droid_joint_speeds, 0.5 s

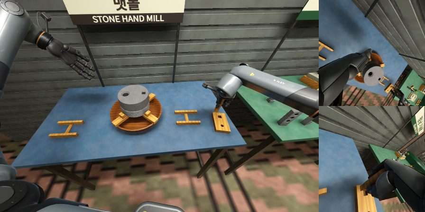R joints 68 65 -66 90 -131 79 -99, 645 -256 914, 4 -4 -100, 80 -60 6, 16, tips 16 31 123, 25 65 124, 6 62 125, -14 59 121. L joints 43 74 -5 77 112 -99 104, 598 388 1155, 13 -97 -20, -26 -23 94, 27, tips 58 -103 74, 33 -140 100, 6 -153 101, -22 -144 97. Torso joints 619. Base. Camera 130 11 1376, 70 10 -71, 14 -99 0

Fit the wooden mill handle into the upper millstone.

[0.32, -0.50, 0.02, -0.31, 0.01, 0.26, -0.03, 0.99, 0.000, 0.000, 0.000, 0.000, 0.000, 0.000, 0.000, 0.000, 0.000, 0.000, 0.000, 0.000, 0.00, 0.00, 0.00, 0.01, 0.00, 0.00, 0.00, 0.72, 0.000, 0.000, 0.000, -0.001, -0.005, -0.004, 0.000, 0.000, 0.000, 0.000, 0.000, 0.000, 0.000, 0.000, 0.000, 0.000]
